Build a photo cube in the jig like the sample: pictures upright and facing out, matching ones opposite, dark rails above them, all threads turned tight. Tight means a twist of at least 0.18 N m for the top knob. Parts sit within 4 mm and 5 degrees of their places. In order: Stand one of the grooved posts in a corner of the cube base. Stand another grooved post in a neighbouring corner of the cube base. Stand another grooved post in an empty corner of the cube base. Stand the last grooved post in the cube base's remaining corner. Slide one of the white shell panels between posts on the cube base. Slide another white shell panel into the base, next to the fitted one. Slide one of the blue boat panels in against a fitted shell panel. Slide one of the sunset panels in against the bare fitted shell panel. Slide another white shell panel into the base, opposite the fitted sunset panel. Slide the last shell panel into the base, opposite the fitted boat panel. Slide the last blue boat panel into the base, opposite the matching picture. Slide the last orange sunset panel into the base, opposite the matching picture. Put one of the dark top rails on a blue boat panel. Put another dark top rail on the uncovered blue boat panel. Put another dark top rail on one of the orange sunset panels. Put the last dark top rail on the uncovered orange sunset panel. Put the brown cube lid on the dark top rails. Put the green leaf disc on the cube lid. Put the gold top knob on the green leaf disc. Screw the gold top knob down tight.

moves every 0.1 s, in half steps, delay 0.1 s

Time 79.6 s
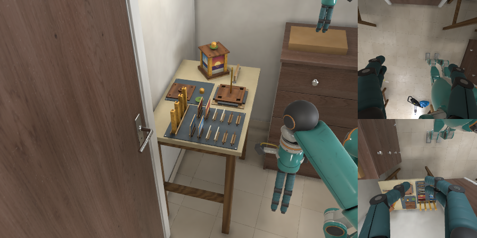C541 R627642543498600500469500405030t500476646i512523647m488523647e694620540 L558673384498600500531500595126t500575645i512426647m488426647e597651330

R493478503e503456496 L496480501500500498500e510464502
R491492502498500498500e496474499 L496494501e501484504
R491502502498500498500e491492502 L496504501500500498500e493504505
L496506501
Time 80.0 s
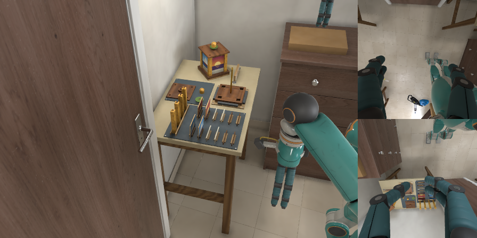C541 R626638544500600500469500405030t500476646i512523647m488523647e695610539 L557670384500600500531500595126t500575645i512426647m488426647e598644330

hold
R504494499
hold
hold
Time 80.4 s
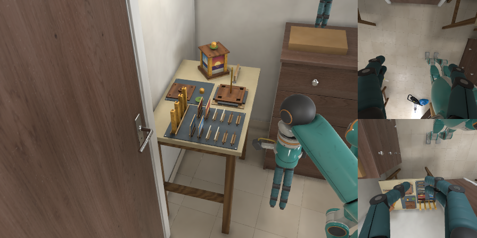C541 R626639544500600500469500405030t500476646i512523647m488523647e694611540 L557670384500600500531500595126t500575645i512426647m488426647e597646331

hold
hold
hold
hold
hold
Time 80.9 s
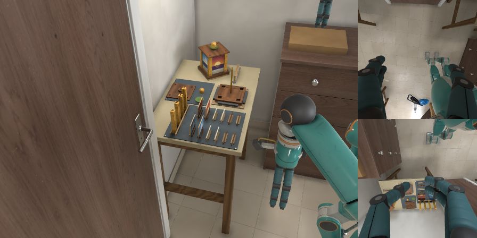C541 R626639544500600500469500405030t500476646i512523647m488523647e694611540 L557670384500600500531500595126t500575645i512426647m488426647e597645331

B501499501
B508497504
B518492510
B530487517
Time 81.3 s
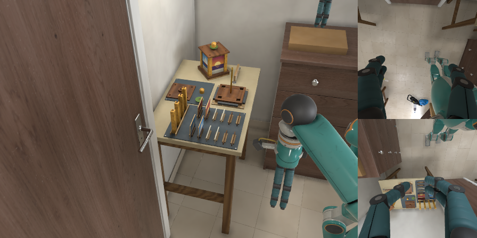C541 R624638544500600500470500405030t500476646i512523647m488523647e692611541 L557669384499600501530500595126t500575645i512426647m488426647e597645331

B541482523
B549478527
B555476530
B559475532
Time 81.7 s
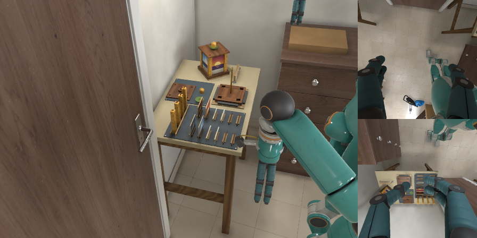C541 R601639554500600500477500403030t500476646i512523647m488523647e673611553 L545670389500600500523500597126t500575645i512426647m488426647e590645338

B560475533
B558475533
B555477531
B549479527
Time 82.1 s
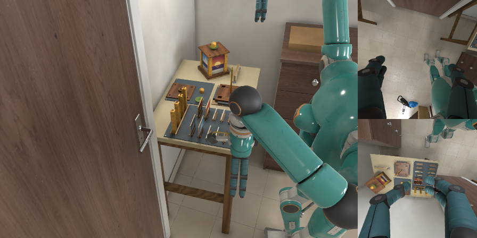C541 R568639564500600500487500401030t500476646i512523647m488523647e640611569 L529670394500600500513500599126t500575645i512426647m488426647e579645347

B541482523
B531486518
R507498497 B520491511
B509496505
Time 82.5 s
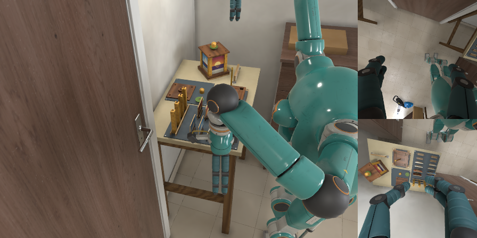C541 R546639568500600500493500400030t500476646i512523647m488523647e616611579 L518670396500600500507500600126t500575645i512426647m488426647e571645353

hold
hold
hold
hold
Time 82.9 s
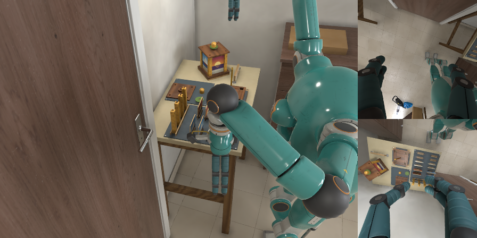C541 R546638568500600500494500400030t500476646i512523647m488523647e613611580 L518669396500600500507500600126t500575645i512426647m488426647e570645354

hold
hold
hold
hold
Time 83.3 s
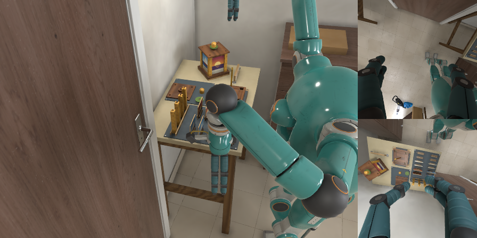C541 R545639568500600500493500400030t500476646i512523647m488523647e613611580 L518670396500600500507500600126t500575645i512426647m488426647e569645354

R499502504
R501504516500504502500
R506504532497510504500
R511508549497514506500
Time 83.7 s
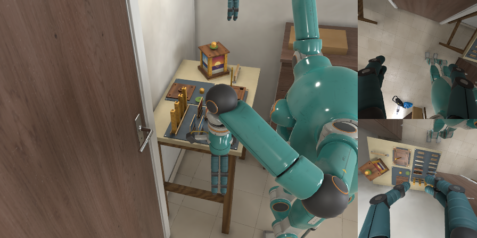C541 R546639571499600499490499400030t500476646i512523647m488523647e614612583 L518670396500600500507500600126t500575645i512426647m488426647e569645354

R514516566495518505500
R514526576495520505500
R513538584493522505500
R510552585491522504500e522552555
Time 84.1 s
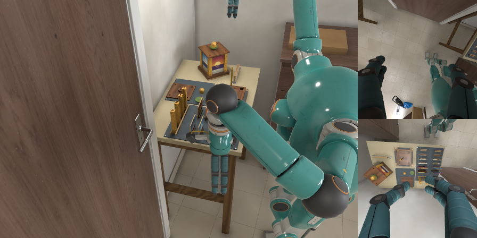C541 R548643584495600496478495403030t500476646i512523647m488523647e618617590 L518670396500600500507500600126t500575645i512426647m488426647e569645354

R507566583489522502500e516560558
R498580575490520500500e505570560 L500500500
R487590561492516499500e491578559
R471602543493512495500e476582552
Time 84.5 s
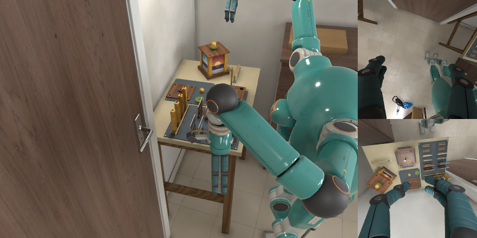C541 R549659601492599489464487408030t500476646i512523647m488523647e621631603 L518670396500600500507500600126t500575645i512426647m488426647e570645354

R459606523493508493500e463582544
R451606501495502493500e448582537
R443600481499496494500e438578527
R434590463503492494500e430568515
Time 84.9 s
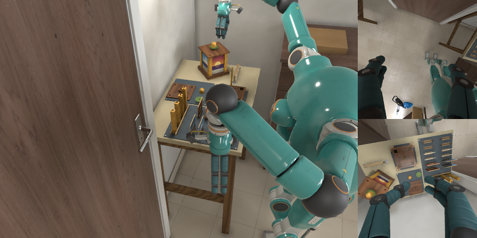C541 R538684604497599485460485410030t500476646i512523647m488523647e610653614 L518670396500600500507500600126t500575645i512426647m488426647e569645354

R431580446505490495500e424554504
R433566436509488498500e421546495
R439554434511486498500e423536488
R445542433510484500500e428526482
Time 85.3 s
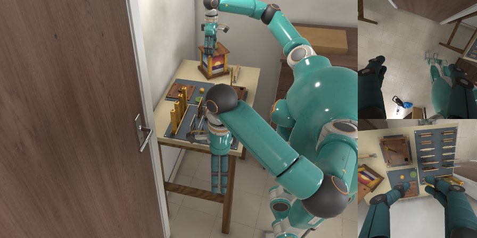C541 R526698593501599489466490406030t500476646i512523647m488523647e597661614 L518670396500600500507500600126t500575645i512426647m488426647e569646354

R451528436512486502500e441516481
R460528442510488502500e447510480
R468516453507490503500e459504482
R478508465507492503500e472502487
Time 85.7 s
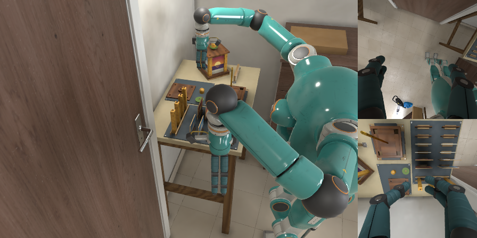C541 R516704580501600497476498403030t500476646i512523647m488523647e583666610 L518670396500600500507500600126t500575645i512426647m488426647e569646354

R490506480e479502490
R496502491502498500500e494500497
hold
hold
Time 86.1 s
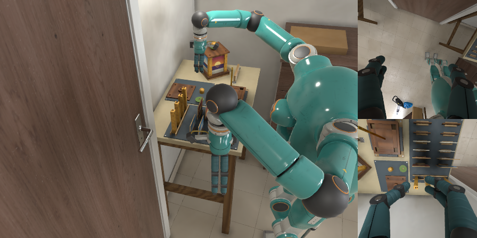C541 R514705576500600500479500402030t500476646i512523647m488523647e578666608 L518670396500600500507500600126t500575645i512426647m488426647e570645354

R493482503t500497500i500502500m500502500
R485466505500504500500i500503500m500503500e489486492
R466472510500510500500e477480483
R448490517498518500500e470482478
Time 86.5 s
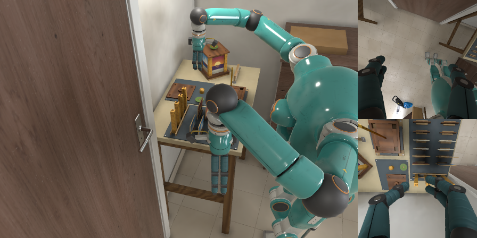C541 R511701577500600500477500403034t500474646i512525647m488525647e577664607 L518670396500600500507500600126t500575645i512426647m488426647e569645354

R441518519498526500500e466492477
R445548520500534500500
R454582518502544502500
R461600515502550502500
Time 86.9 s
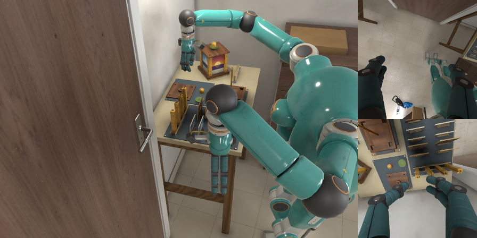C541 R499707581501600499457500410035t500473646i512526647m488526647e570663602 L518670396500600500507500600126t500575645i512426647m488426647e569645354

R473610511500548502500
R482608507500540502500
R491586504500526502500
R498558502500512500500
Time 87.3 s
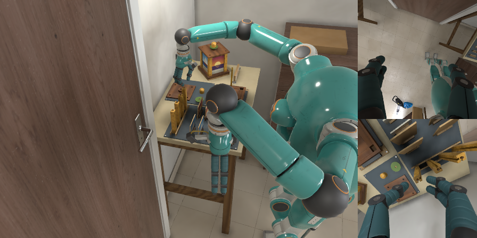C541 R494730583500600500430500428035t500473646i512526647m488526647e567673601 L518670396500600500507500600126t500575645i512426647m488426647e570645354

R500530500500504500500
R500512500
hold
hold
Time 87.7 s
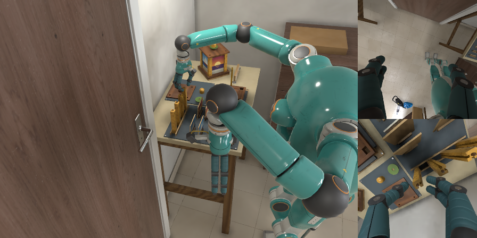C541 R494736583500600500428500431035t500473646i512526647m488526647e567676601 L518670396500600500507500600126t500575645i512426647m488426647e570645354

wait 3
R500514502
R502526502500502500500
R502532502
R502526500
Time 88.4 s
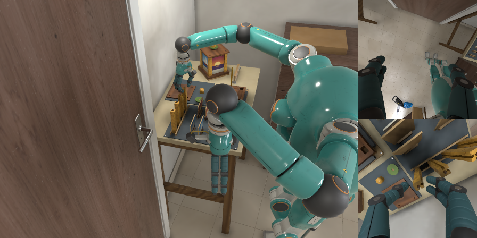C541 R494738584500600500428500431035t500473646i512526647m488526647e567677602 L518670396500600500507500600126t500575645i512426647m488426647e570645354

R502516500
hold
hold
Rt500505500i500496500m500496500
Rt500513500i500488500m500488500
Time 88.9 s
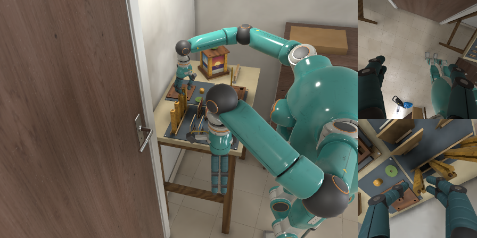C541 R495742584500600500428500431035t500473646i512526647m488526647e567679602 L518670396500600500507500600126t500575645i512426647m488426647e570645354

Ri500488500m500488500
Rt500506500i500488500m500488500
Rt500505500i500494500m500494500
Rt500504498i500498499m500499499
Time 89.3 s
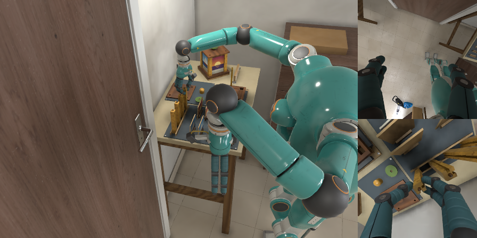C541 R495742584500600500428500431015t500484646i512516647m488515647e567679602 L518670396500600500507500600126t500575645i512426647m488426647e570645354

Rt500510496i500495497m500498498
Rt500514494i500491496m500494497
Rt500514494i500488495m500492497
R500500500
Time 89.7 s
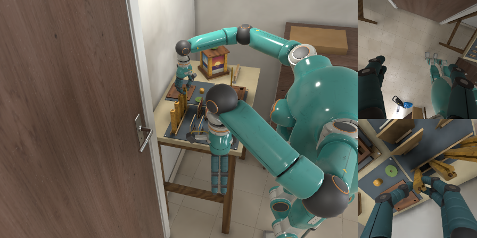C541 R495742584500600500428500431012t500486645i512517647m488513646e567679602 L518670396500600500507500600126t500575645i512426647m488426647e570645354

Ri500486495
Rm500495498
hold
R500496500
R500480500
R500460500
R507448505
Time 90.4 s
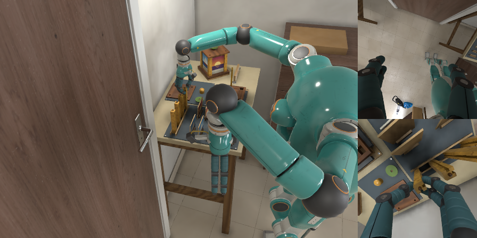C541 R495740584500600500428500431010t500487645i512517647m488511645e567678602 L518670396500600500507500600126t500575645i512426647m488426647e569645354

R520448514
R544452535498500500500
R567458555494498497500
R585468569493498497500m500496499
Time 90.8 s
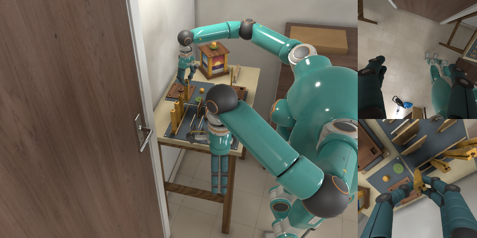C541 R499730587500600499428499431010t500487645i512517647m488511645e572673605 L518670396500600500507500600126t500575645i512426647m488426647e570645354

R592476574491500496500
R593484577491500496500
R596488575489498496500
R598492573487498493500
